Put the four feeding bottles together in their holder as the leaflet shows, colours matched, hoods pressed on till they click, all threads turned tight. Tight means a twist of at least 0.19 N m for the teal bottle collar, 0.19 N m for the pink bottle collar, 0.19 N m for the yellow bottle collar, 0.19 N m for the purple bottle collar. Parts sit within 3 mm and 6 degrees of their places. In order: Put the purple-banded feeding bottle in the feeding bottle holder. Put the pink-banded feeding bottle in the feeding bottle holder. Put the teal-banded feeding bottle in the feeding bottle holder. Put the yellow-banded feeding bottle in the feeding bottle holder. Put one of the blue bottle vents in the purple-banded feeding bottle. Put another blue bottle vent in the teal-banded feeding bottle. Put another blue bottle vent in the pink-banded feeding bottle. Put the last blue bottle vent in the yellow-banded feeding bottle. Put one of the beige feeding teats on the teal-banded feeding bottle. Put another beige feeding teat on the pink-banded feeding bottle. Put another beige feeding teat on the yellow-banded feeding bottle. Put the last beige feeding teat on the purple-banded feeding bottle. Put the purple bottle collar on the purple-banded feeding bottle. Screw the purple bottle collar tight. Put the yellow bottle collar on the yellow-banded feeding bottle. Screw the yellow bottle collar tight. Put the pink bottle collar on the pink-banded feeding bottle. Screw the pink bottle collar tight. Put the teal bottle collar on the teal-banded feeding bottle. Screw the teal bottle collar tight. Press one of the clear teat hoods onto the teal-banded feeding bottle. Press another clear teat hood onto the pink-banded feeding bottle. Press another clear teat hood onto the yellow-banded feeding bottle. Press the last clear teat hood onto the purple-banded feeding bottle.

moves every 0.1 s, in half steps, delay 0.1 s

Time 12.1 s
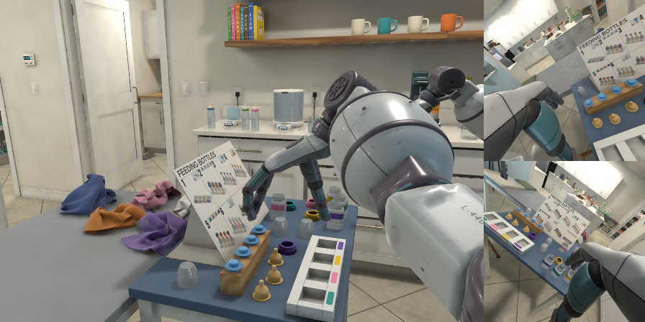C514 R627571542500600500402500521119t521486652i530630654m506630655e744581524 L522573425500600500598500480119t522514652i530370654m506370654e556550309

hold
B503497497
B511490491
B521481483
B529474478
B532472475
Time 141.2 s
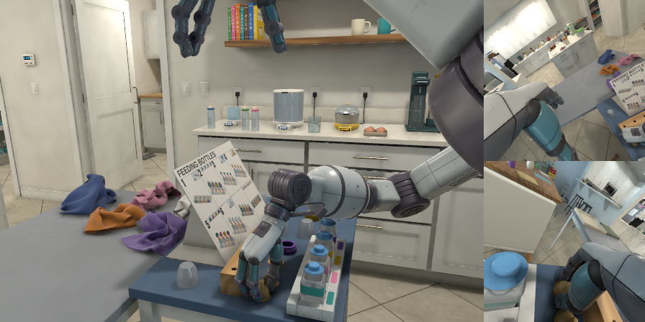C514 R509628442500600500425500434026t522531654i530578655m506577655e622599518 L497493401500600500596500471119t522514652i530370654m506370654e546503302

Rt500510498i500493498m500499499
hold
hold
R500472500500504500500t501508499
R502442499500510500500m500498499
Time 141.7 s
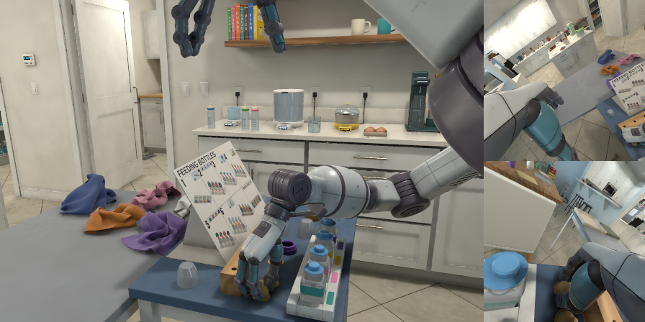C514 R509627442500600500424500435024t521533653i530576655m506577655e622599518 L496493401500600500596500471119t522514652i530370654m506370654e546504302

R506412498500526500500
R515404493500542500500t501508498
R530398489500552500500t502509498i500494498m500498499
R547404482500554500500t502510498i500493498m500497499
R569422477502556499500
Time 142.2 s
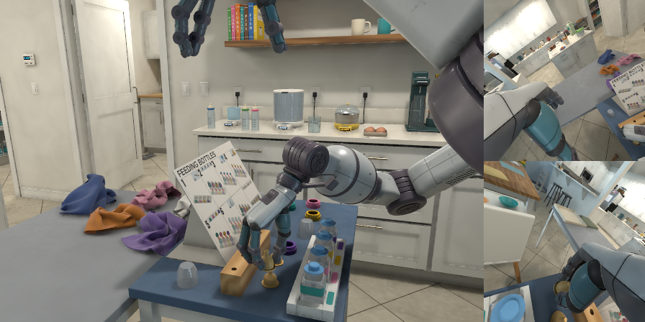C514 R515604441500600499406499465022t522534653i530576655m506577654e619598518 L497493401500600500596500471119t522514652i530370654m506370654e546503302

R587440473502556499500i499493498
R593466468502552499500t501509498
R587490465502546499500
R564516471503530497500
R536530481503514497500
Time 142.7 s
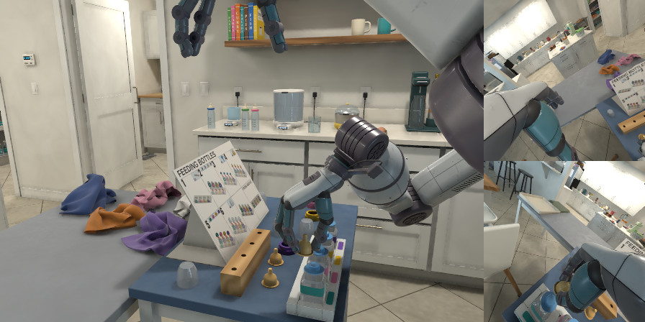C514 R536597433499600499400499506021t522534653i530576654m505576654e622605510 L497493401500600500596500471119t522514652i530370654m506370654e546504302

R515526490
hold
hold
hold
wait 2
R500502500
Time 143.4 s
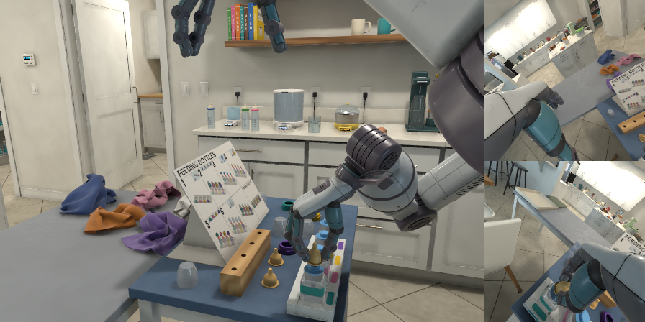C514 R537599432500600500400500507021t522535653i530576654m505576654e623606509 L497493401500600500596500471119t522514652i530370654m506370654e546503302

R501504502
R501508502498502501500
R500510500
R500510500
R500510500
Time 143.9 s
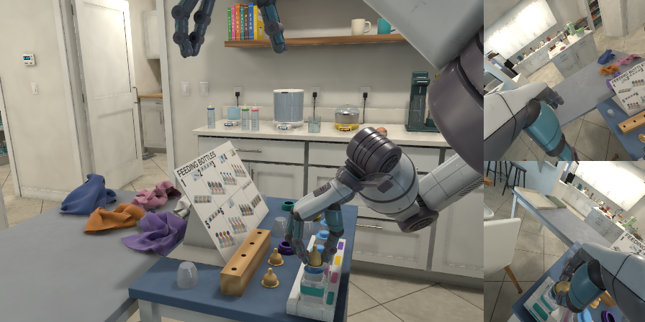C514 R537601433499600499400499508021t522535653i530575654m505576654e625607509 L497493401500600500596500471119t522514652i530370654m506370654e546504302

R500510500e505498506
R500510500
R500512500
R500516500
R500516500
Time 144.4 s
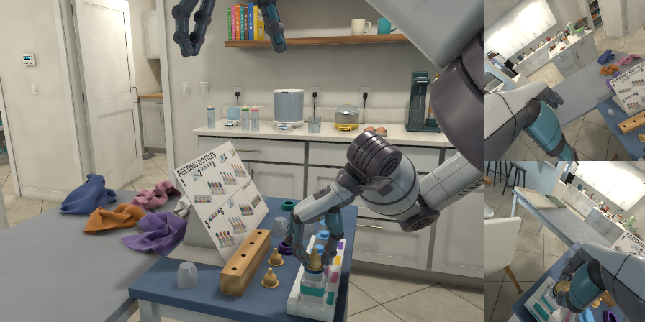C514 R537603432499600499400499508021t522534653i530576654m505576653e625607510 L497493401500600500596500471119t522514652i530370654m506370654e546503301

Rt500509498m501499500
hold
hold
hold
Rt500505499i500496499m500499500
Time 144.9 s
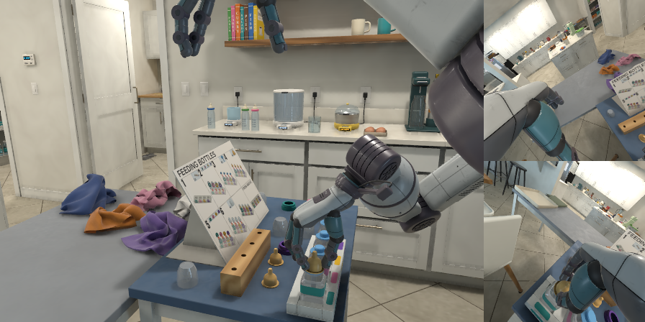C514 R537604432499600499400499508024t521533653i530577655m506577654e626607510 L497493401500600500596500471119t522514652i530370654m506370654e546503301

R500498500t500501500i500499500m500499500
Rt500499500i500501500m500501500
hold
Ri500501500m500501500
Rt500499500i500501500m500501500
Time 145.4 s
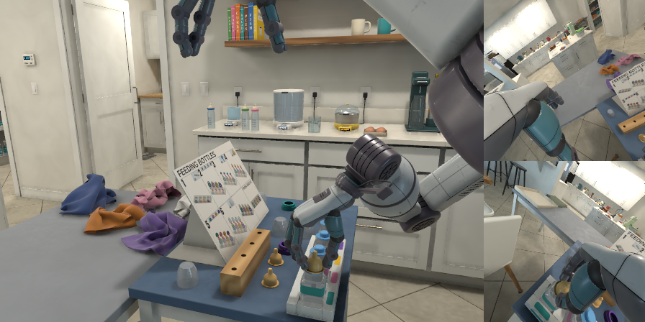C514 R537604432499600499400499508028t521531654i530579655m506579655e626607510 L497493401500600500596500471119t522514652i530370654m506370654e546503301

Rt500496500i500505500m500506500
R500494500t501492499i500512499m500512499
R500472500t501491499i500514499m500513499
R497450503500498500500t500491500i500513500m500512500
R490438510500494500500t500493500i500508500m500508500
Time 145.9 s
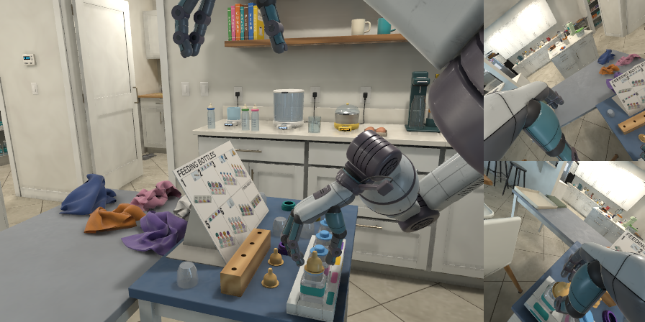C514 R537599433499600499400499507051t522521653i530593654m506593654e623606510 L497493401500600500596500471119t522514652i530370654m506370654e546503301

R481442521500486500500t500497500
R465460536500468497500m500502500
R452484549500452497500
R449516557500444500500
R453540554498442501500
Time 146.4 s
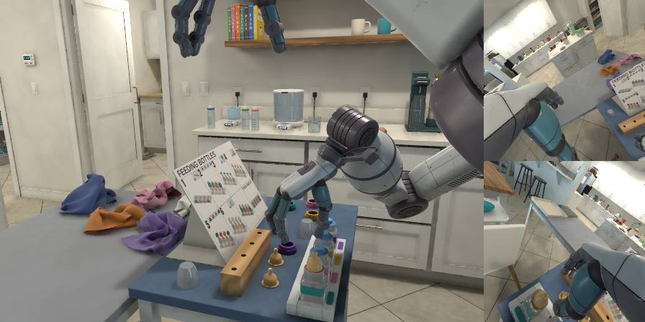C514 R527593443500600501404500472058t521518653i530597654m506597654e621598519 L496493401500600500596500471119t522514652i530370654m506370654e546503301

R460556546497442500500
R465562539497444500500
R468566537498446501500
R471566534498446501500
R471566534498448501500
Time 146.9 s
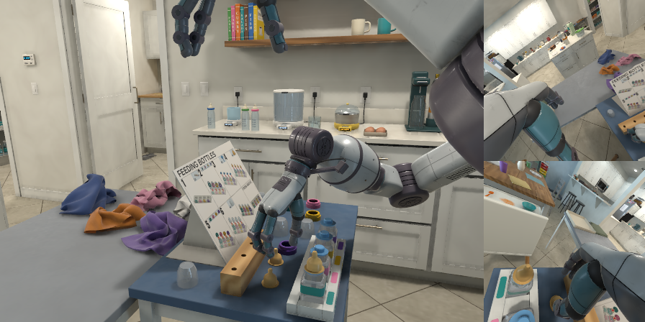C514 R519607452500600501425501434058t521518653i530597654m506597654e626594527 L497493401500600500596500471119t522514652i530370654m506370654e546503301

R473568530497452500500
R482566520497468500500
R492558509500484500500
R498538501
hold
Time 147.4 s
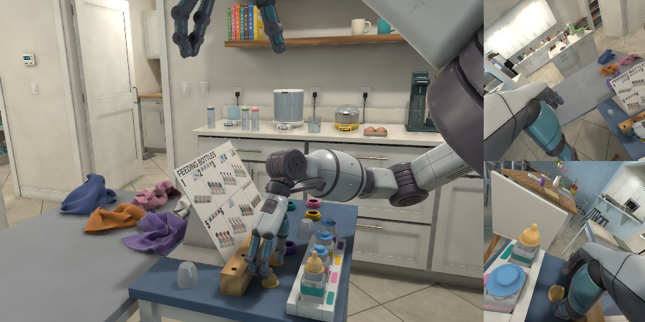C514 R515621456500600500444500417058t521518653i530597654m506597654e626595527 L496493401500600500596500471119t522514652i530370654m506370654e546503302

hold
R500500500500500500500
hold
R500510500t500504500i500497500m500497500
R500524500t500506500i500495500m500496500
R502534499m500496500
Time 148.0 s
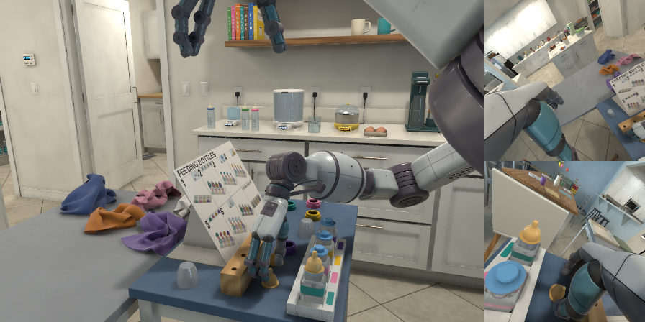C514 R515623456500600500444500417055t522520653i530596654m506596654e626595526 L496493401500600500596500471119t522514652i530370654m506370654e546503301

R500534500498500501500t500504500i500496500m500496500
R500524500t500503500i500496500m500496500
R501512502t500503500i500496500m500496500
Rt500503500i500496500m500496500
Rt500503500i500496500m500496500
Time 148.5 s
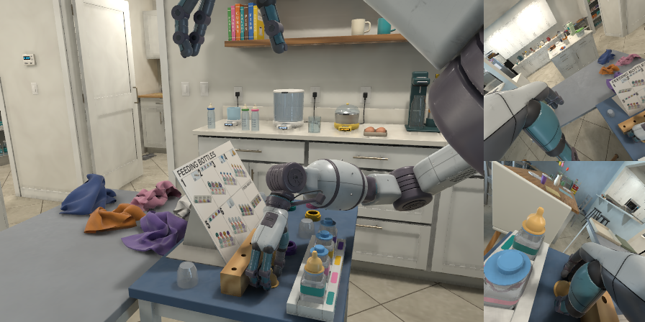C514 R515629456499600499444499417043t522526653i530589654m506589654e628597526 L496493401500600500596500471119t522514652i530370654m506370654e546503301

Rt500503500i500496500m500496500
Rt500503500i500496500m500496500
Rt500503500i500496500m500496500
Rt499504500i500496500m500496500
Ri500496500m500496500
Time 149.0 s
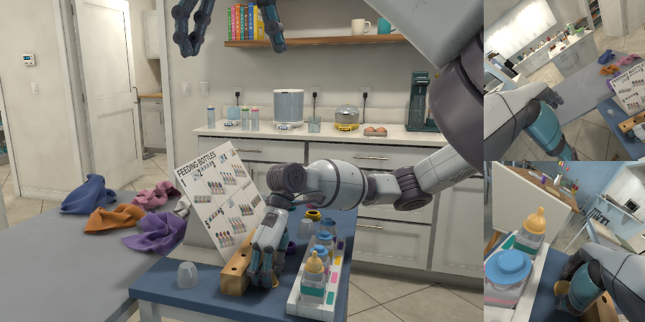C514 R515629456499600499444499417033t522530653i530583654m506583654e628597526 L497493401500600500596500471119t522514652i530370654m506370654e546503301

Rt500504500i500496500m500496500
Rt500499500i500496500m500496500
Rt501500500i499500500m500501500
Rt500504499i500499499m500501500
Rt501509499i500497499m500500499
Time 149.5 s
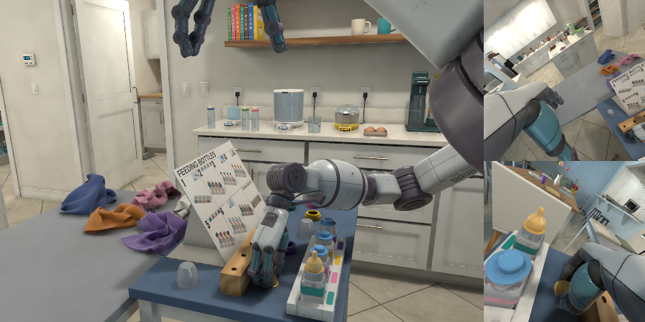C514 R515629456499600499444499417029t521531653i530579655m506580654e628597526 L497493401500600500596500471119t522514652i530370654m506370654e546503301

Rt500510498i500495498m500497499
Rt500505499i500496499m500498499
Rt500505499i500495499
R500496500m500498500
R504476499
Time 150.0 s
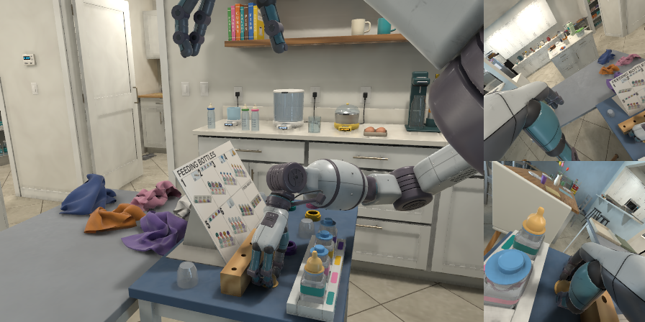C514 R515629456499600499444499417025t521534653i530579654m506580654e628597526 L497493401500600500596500471119t522514652i530370654m506370654e546503301

R510450500500504500500
R522426498500516500500
R534414498500530500500t500507499m500498499
R547408495502538499500i500496499
R553408493502542499500t500508498i500495499m500497499
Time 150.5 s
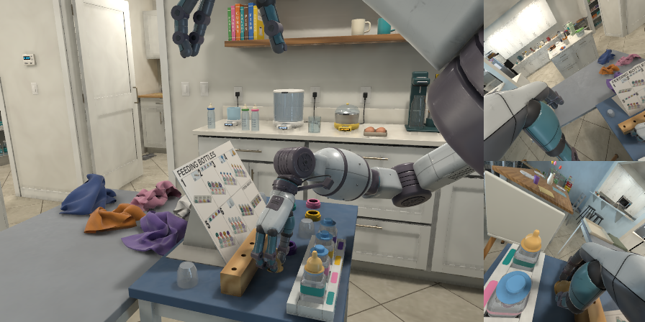C514 R522611456499600500430499429024t521534653i530578654m506579654e630594530 L496493401500600500596500471119t522514652i530370654m506370654e546503301

R564418487499542498500t500508498i500494499
R574434486499540498500
R581458488500534500500t501508498m500497499
R579484492502526499500
R560512498500514497500
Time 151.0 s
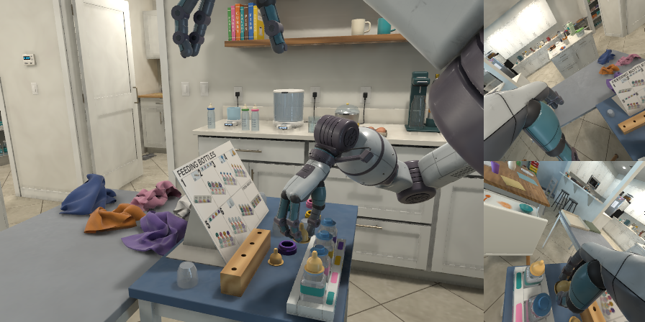C514 R540596453499600499411499455023t521535653i530578655m506579654e638595534 L497493401500600500596500471119t522514652i530370654m506370654e546503301

R536526499
R513522500
R503510500502500499500
hold
hold
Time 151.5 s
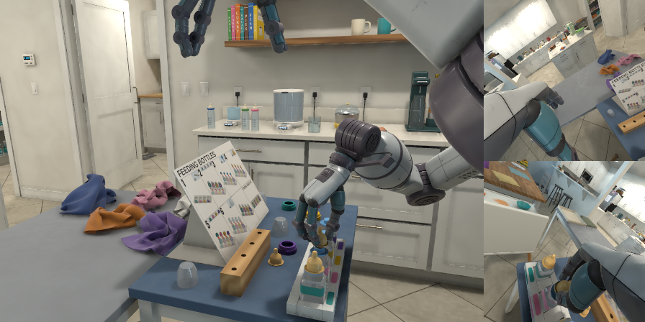C514 R545600453500600500410500457022t521536653i530577655m506579654e643597535 L496493401500600500596500471119t522514652i530370654m506370654e546503301

hold
R500502500
R500506500497500503500
R500508500
R501510502
